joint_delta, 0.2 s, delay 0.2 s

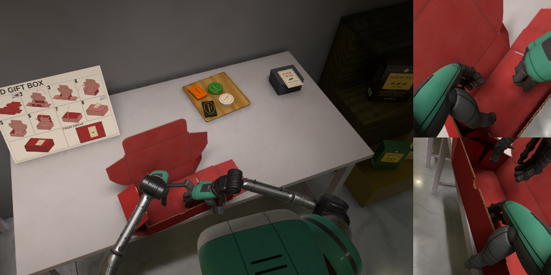R joints 32 47 -32 123 50 -71 10, 462 -126 18, -4 2 -100, 79 61 -2, 94, tips 15 -7 124, 21 101 125, 4 103 125, -13 102 122, -28 99 105. L joints 73 21 -60 97 47 -82 31, 546 -30 102, -5 3 -100, -85 53 6, 63, tips 15 -8 124, 21 -85 126, 4 -86 125, -13 -86 122, -27 -86 110. Torso joints 190. Base. Camera -18 216 1174, 50 -37 -78, -59 -81 1

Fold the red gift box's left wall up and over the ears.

R511491484477510472497485t500501501i500499500m500475502r500500500l500502500 L437494464455451574490500t500500500i500500500m500500500r500500500l499497499 B500500500
